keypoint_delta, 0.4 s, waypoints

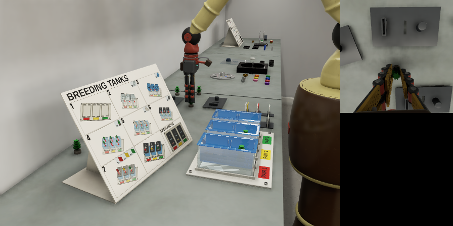R 95 433 1396, 1 100 0, 30 0 95, 19. Base. Camera 479, 0 34 94, 100 1 0

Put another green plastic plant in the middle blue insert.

R519457373502500508497500491 B500500500
